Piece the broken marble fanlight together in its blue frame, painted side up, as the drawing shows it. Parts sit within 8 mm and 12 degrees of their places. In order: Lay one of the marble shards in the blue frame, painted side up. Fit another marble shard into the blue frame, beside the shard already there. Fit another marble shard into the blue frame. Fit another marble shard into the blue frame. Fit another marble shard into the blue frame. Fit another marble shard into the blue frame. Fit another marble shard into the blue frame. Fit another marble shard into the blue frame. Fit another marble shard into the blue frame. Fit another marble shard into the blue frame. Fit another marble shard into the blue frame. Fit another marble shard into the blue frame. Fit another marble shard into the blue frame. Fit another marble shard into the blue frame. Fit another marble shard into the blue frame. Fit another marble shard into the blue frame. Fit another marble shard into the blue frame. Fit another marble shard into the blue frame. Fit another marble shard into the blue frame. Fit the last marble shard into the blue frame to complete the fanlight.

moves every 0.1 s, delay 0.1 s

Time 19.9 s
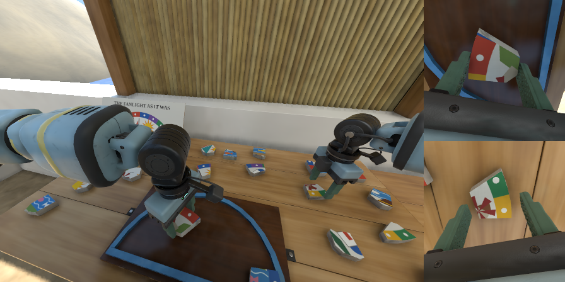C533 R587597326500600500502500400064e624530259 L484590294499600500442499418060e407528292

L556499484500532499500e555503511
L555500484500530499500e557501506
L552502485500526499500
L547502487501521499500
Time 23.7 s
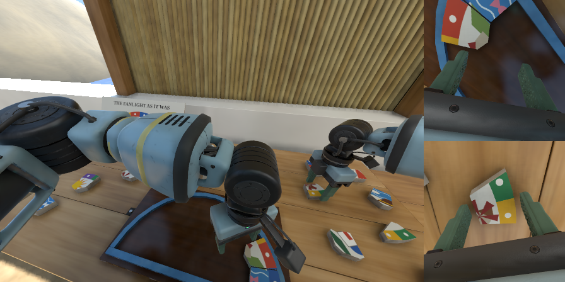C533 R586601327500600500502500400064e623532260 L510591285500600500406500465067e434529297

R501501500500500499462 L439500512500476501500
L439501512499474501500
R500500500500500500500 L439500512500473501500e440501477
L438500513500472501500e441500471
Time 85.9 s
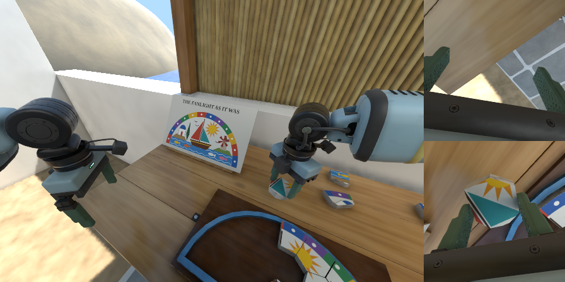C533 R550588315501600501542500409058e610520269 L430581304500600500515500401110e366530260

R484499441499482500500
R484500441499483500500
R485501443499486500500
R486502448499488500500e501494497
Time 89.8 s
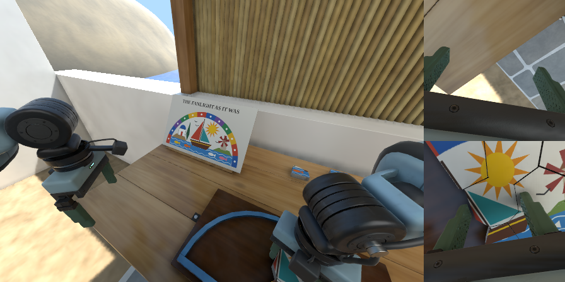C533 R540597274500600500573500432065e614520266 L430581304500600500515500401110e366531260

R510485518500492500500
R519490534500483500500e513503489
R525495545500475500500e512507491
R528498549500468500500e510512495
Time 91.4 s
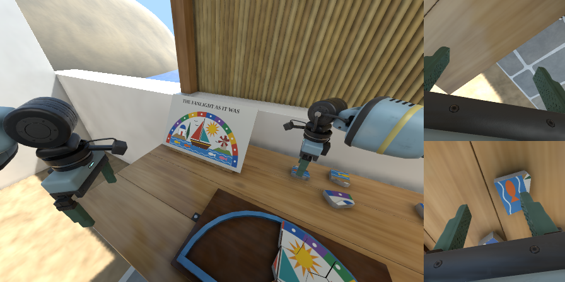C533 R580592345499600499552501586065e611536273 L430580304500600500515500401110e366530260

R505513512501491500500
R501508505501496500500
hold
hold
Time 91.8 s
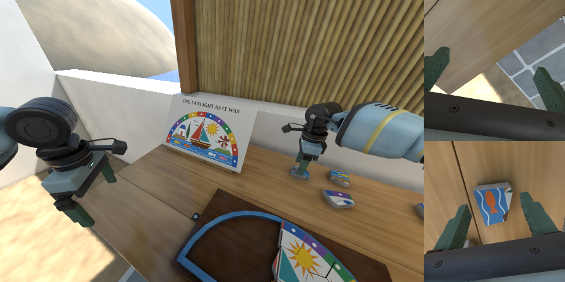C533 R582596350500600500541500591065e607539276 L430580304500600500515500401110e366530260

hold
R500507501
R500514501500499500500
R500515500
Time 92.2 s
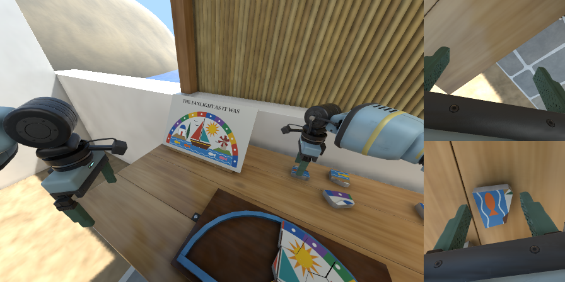C533 R582597350500600500541500591065e607540276 L430580304500600500515500401110e366530260

R500509500
R500504500
R500502500
hold
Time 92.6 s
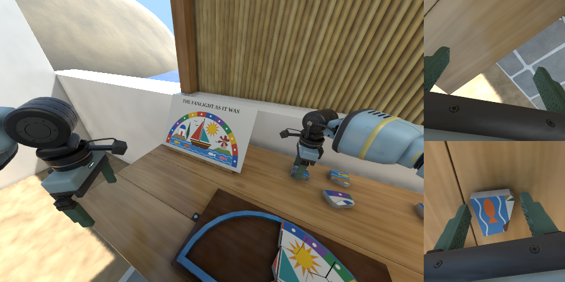C533 R582602350500600500540500592065e607542277 L430580304500600500515500401110e366530260

R500500500500500500461
hold
hold
hold
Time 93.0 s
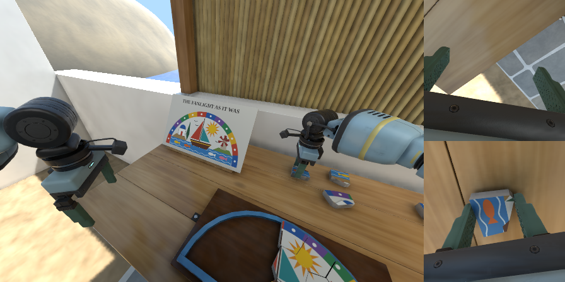C533 R582602350500600500540500592050e607542277 L430580304500600500515500401110e366530260

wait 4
R500487500
R498474498
R488468487
R477472474500501500500
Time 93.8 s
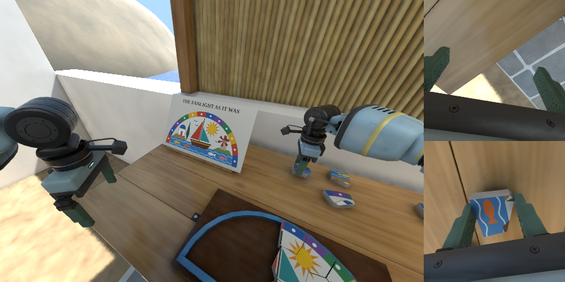C533 R582597349500600500540500592050e607539276 L430580304500600500515500401110e366530260

R468482463500502500500e515484486
R462493457
R459499455499502500500
R459500454499502500500
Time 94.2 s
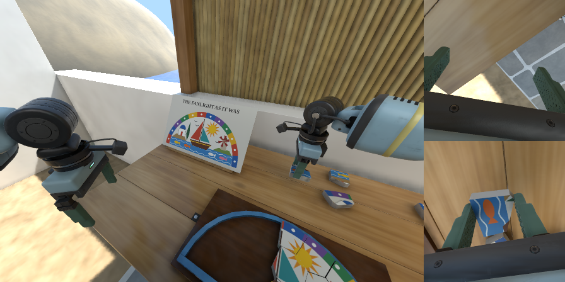C533 R569589335500600501542499591050e613534271 L430581304500600500515500401110e366530260

R459500454499502501500
R458500453499502501500
R458500453499502500500e493492504
R458500454500502500500
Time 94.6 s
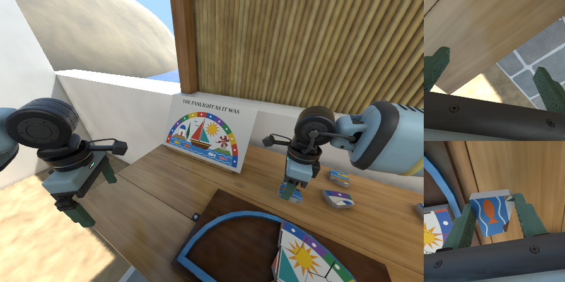C533 R551589315500600500544500590050e614532269 L430581304500600500515500401110e366531260

R459500454500502500500
R459500454499502501500
R458499454499502501500e474491515
R459500455499502500500e470487516
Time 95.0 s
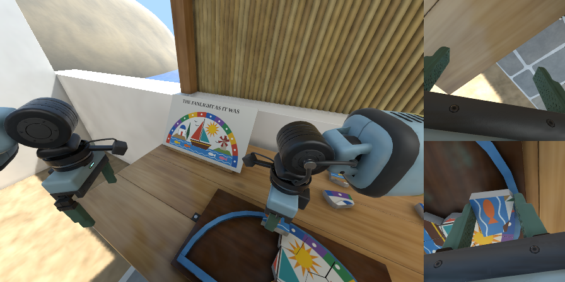C533 R534589295500600501547499588050e608529273 L430581304500600500515500401110e366530260

R461501457500502500500
R465503460
R474506470
R483508481
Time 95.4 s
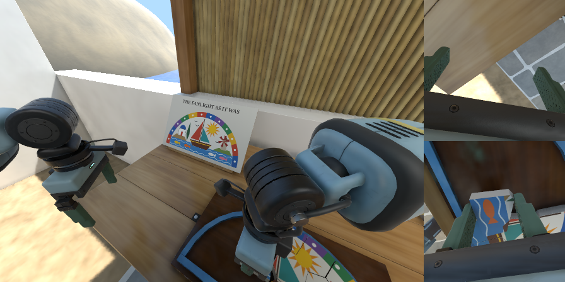C533 R518590276501600501550499587050e594525280 L430581304500600500515500401110e366531260

R492506491
hold
hold
hold
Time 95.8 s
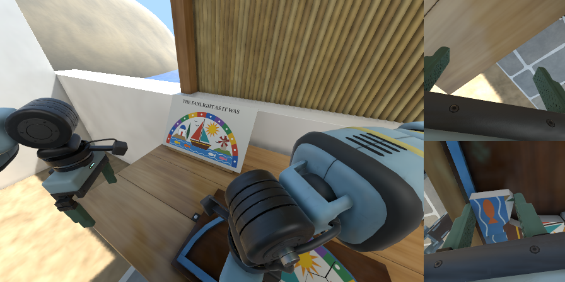C533 R513593271500600501549499587050e589525283 L430581304500600500515500401110e366530260

R501501501
R501502501
R501502501
R500502501
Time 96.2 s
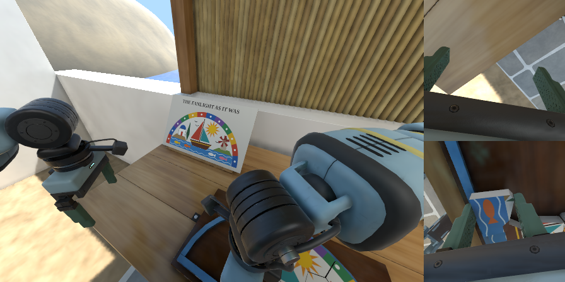C533 R513593271500600500549499587050e589526283 L430581304500600500515500401110e366531260

R500506500
R500510500
R500513500
R500512499
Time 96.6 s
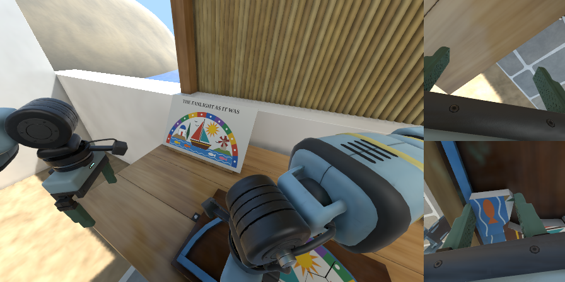C533 R514596271500600500549499587050e589528283 L430581304500600500515500401110e366531260

R501507499
R501502499
R500500498
hold
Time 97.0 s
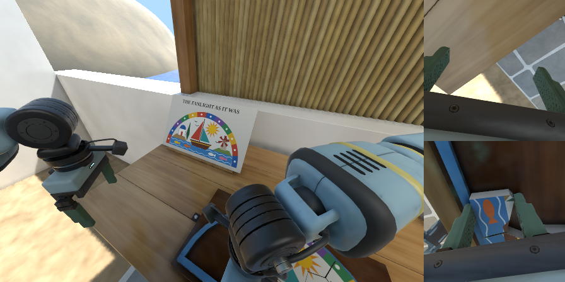C533 R514599271500600500550499587050e589530284 L430581304500600500515500401110e366531260

R500499499
R500500499500500500510
R500500499500500500507
hold
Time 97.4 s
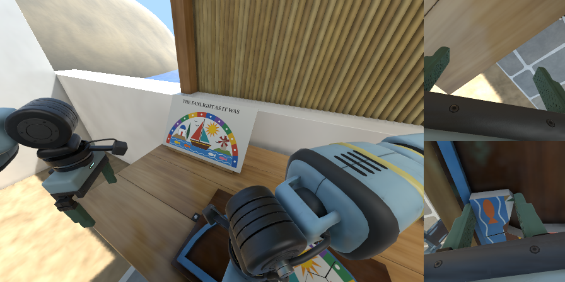C533 R514600270500600501549499587050e588530284 L430581304500600500515500401110e366531260

hold
hold
hold
R500487500
R504475501e506483493
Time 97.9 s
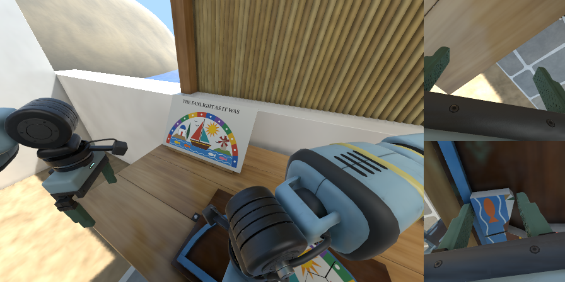C533 R514600270500600500549499587057e588530284 L430581304500600500515500401110e366531260

R520477504500496500500e525486486
R539485507499490500516e543498479
R552492509499485500500e556506471
R557497509500482500500e559511464
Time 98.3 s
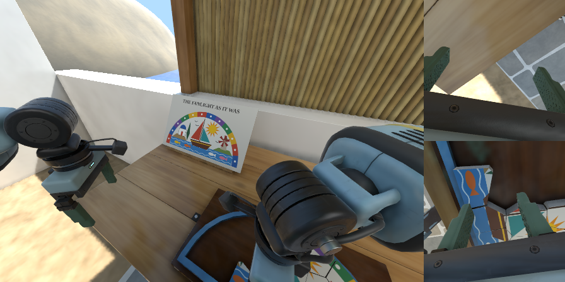C533 R522590272500600500543500590057e599525278 L430581304500600500515500401110e366530260

R558500507500480500500e556514458
R559500505500479499500e552514453
R559500503500477499500e547516449
R559500501500476500500e540517445
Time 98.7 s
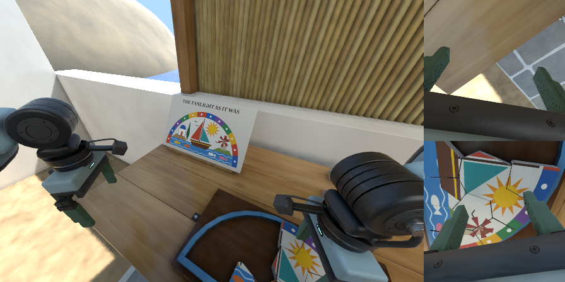C533 R547590275500600500515500599073e624531260 L430581304500600500515500401110e366531260

R559501499500476499500e536517442
R560501498500477499500e528515441
R559500496500478499500
R558500494500479499500
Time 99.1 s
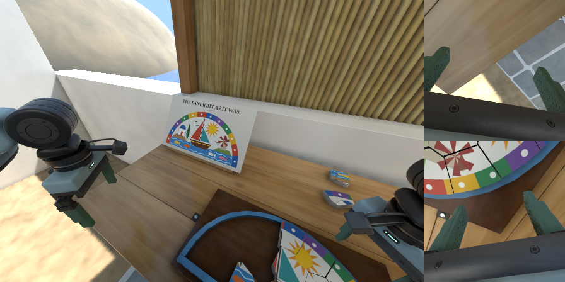C533 R576590275499600500476500597073e639538234 L430581304500600500515500401110e366530260

R555500493500482499500
R549500493500485500500
R538500494500490499500
R526500495500494499500
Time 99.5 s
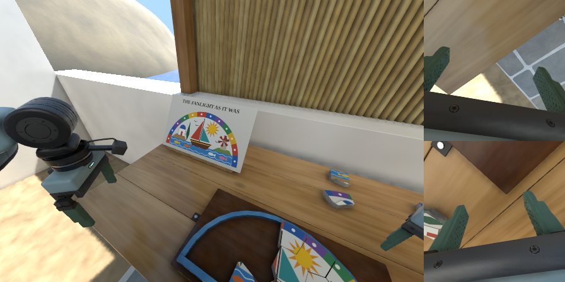C533 R597590272499600500454500589073e644545211 L430580304500600500515500401110e366530260

R513500498
R504500500500499499500
hold
hold
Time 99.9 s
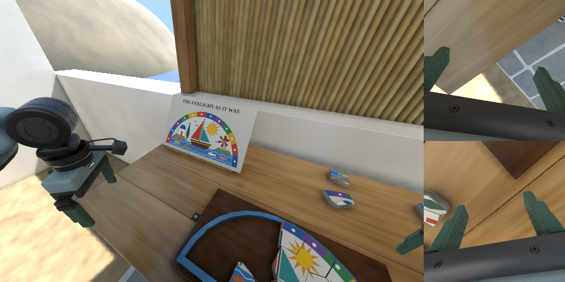C533 R604590271500600500449500586073e644546206 L430581304500600500515500401110e366530260

R500500500 B496501499
B486506495
B473512490
B461518486
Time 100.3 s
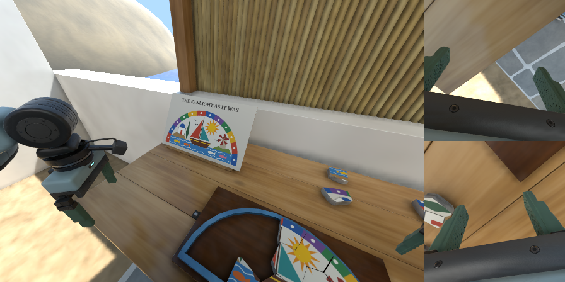C533 R603590271500600500449500586073e644546207 L430581304500600500515500401110e366530260

B452522483
B448524482
B450523482
B456520484
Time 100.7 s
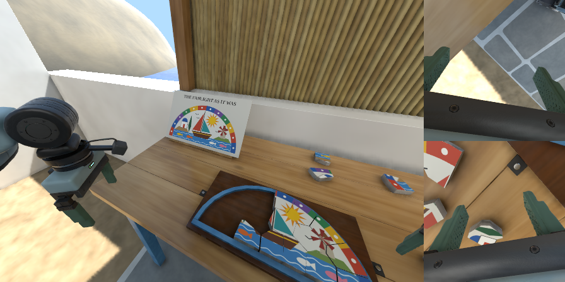C533 R604590271500600500449500586073e644546206 L430581304500600500515500401110e366530260

B465516488
B478510492
hold
hold
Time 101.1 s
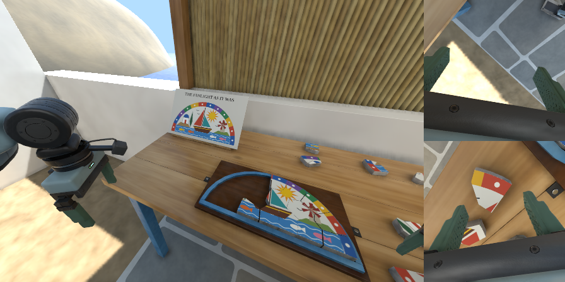C532 R604589271501600501449500586073e645547208 L430581304500600501515501401110e367531262

hold
hold
hold
hold
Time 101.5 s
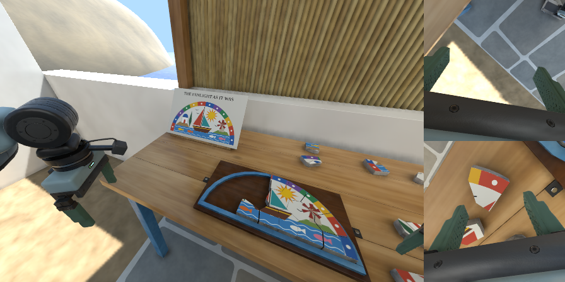C533 R604590271500600500449500586073e644546206 L430581304500600500515500401110e366530260

hold
hold
hold
R498507497
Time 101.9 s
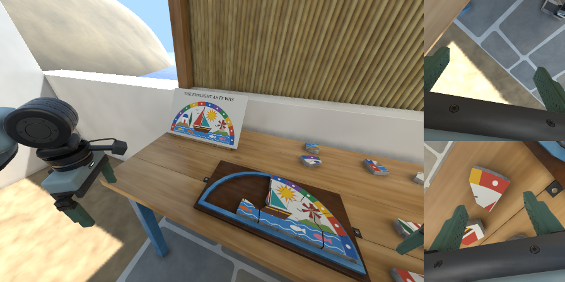C533 R604590271500600500449500586073e644546206 L430581304500600500515500401110e366530260

R497515494
R498517495500499500500
R499514498
R499508499
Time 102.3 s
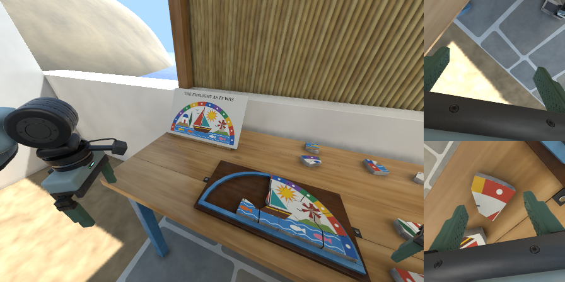C533 R603595269500600500448500586073e644547204 L430581304500600500515500401110e366530260

hold
R500500500
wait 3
R501506502500499500500
R502511503
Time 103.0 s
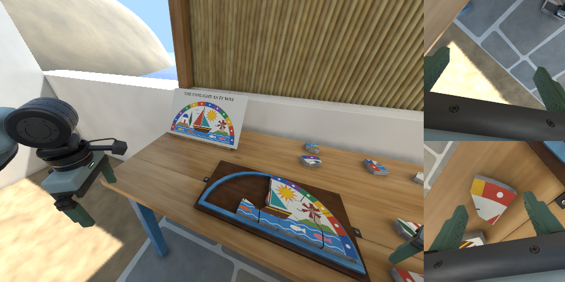C533 R603597269500600500448500586073e644547204 L430581304500600500515500401110e366530260

R502511502500499500500
R501507500
R500503500
hold
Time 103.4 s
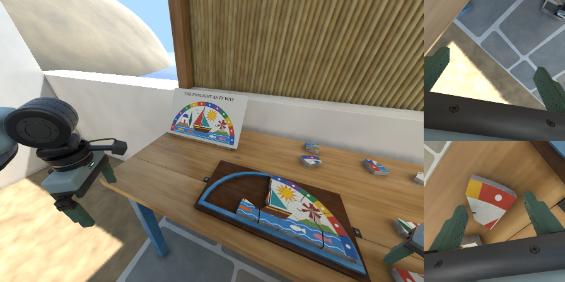C533 R603600270500600500447500585073e644548204 L430581304500600500515500401110e366530260

R500500500
R500500500500500500462
hold
hold
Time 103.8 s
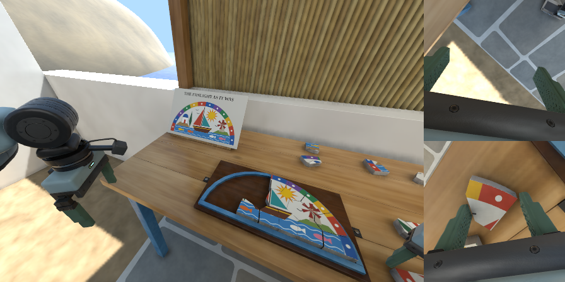C533 R603601270500600500447500585060e644548204 L430581304500600500515500401110e366530260

hold
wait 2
R500487500
R498473502500502500500
R489469513500509500500
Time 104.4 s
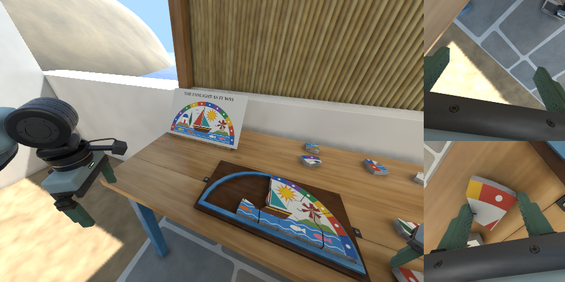C533 R603597270500600500447500585059e644547204 L430581304500600500515500401110e366530260

R478473525500517500500
R469483536500524500500
R464493542500529500500e488484560
R462499544500533500500e482484562
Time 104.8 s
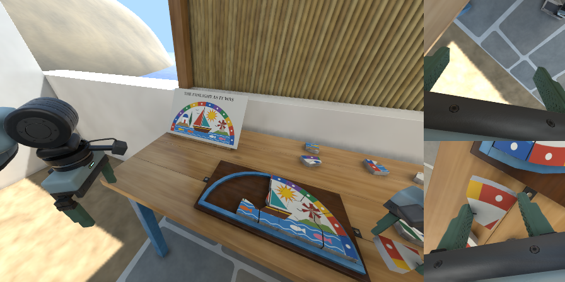C533 R593588282500600500474500596059e643543220 L430581304500600500515500401110e366530260

R462500545501536500500e478486558
R462500545501538500500e474489555
R462500545501538500500e470490552
R461500545501538500500e467490548
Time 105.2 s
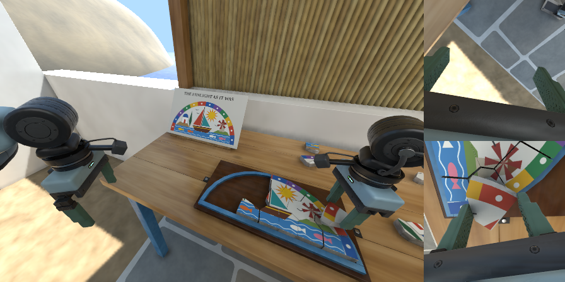C533 R578587299501600499521500598059e634537246 L430580304500600500515500401110e366530260

R461500545501538500500
R462500545501537500500
R463500545501535500500
R465501542501530500500
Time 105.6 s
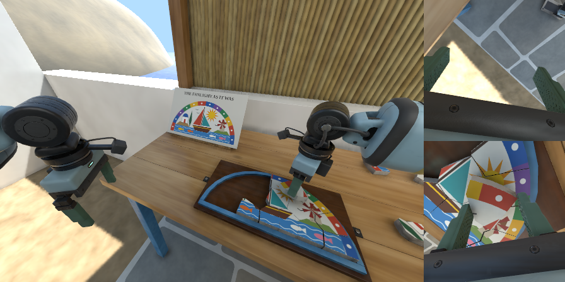C533 R559587321500600499575500567059e618533266 L430580304500600500515500401110e366530260

R468503538501524500500
R477506528501517500500
R486508518501511500500
R495506509501505500500
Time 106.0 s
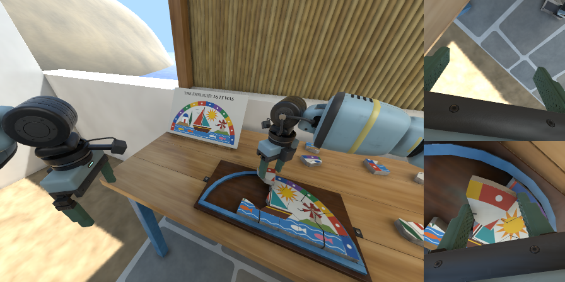C533 R546589334500600499592500539059e601533279 L430580304500600500515500401110e366530260

hold
hold
hold
R500501500
R500504500
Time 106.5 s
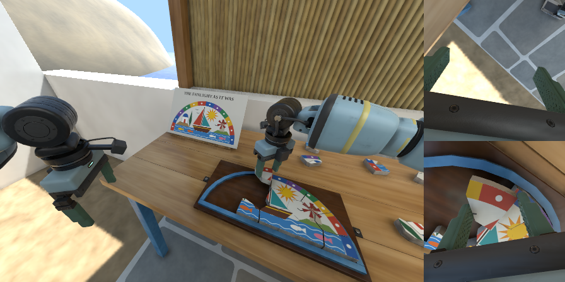C533 R546590336500600500593500537059e599534280 L430580304500600500515500401110e366530260

R500508499
R500510499
R501511500
R501511501
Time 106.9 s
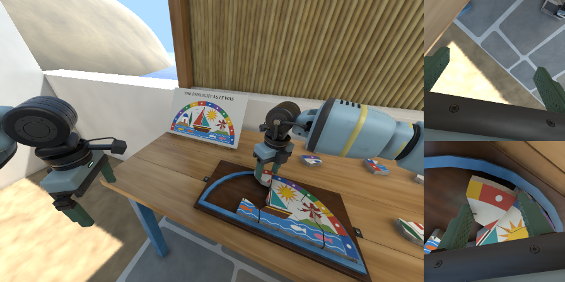C533 R546593336500600500593500537059e599536280 L430580304500600500515500401110e366530260

R501507501
R501502501
R502500501
R502500501
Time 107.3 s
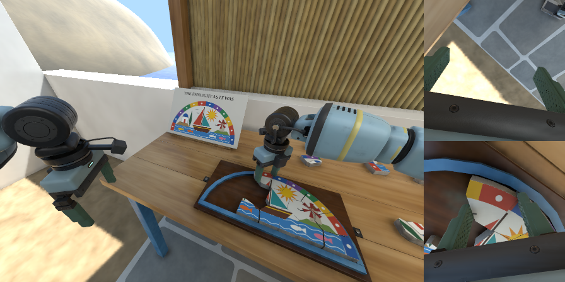C533 R546596336500600500593500537059e600537280 L430580304500600500515500401110e366530260

R502500501
R501500500500500500510
R500500500500500500507
hold
